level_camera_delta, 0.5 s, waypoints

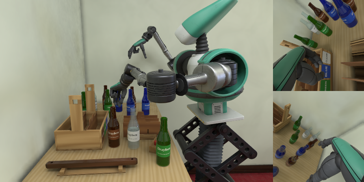R 8 38 1355, 0 100 0, -100 0 -3, 96, tips 15 -12 123, 23 106 124, 6 106 125, -10 40 66, -21 39 60. L -104 283 962, -19 98 -11, 55 2 -84, 18, tips 15 -31 124, 23 -63 126, 7 -63 126, -10 -40 66, -22 -39 60. Base. Camera 1238, 0 21 98, 100 1 0

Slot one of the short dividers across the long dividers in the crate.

R500500500t500500500i499500500m499500500r500500500l500500500 L626537531493561514501t500500500i500500500m500500500r500500499l501500499 B500500500
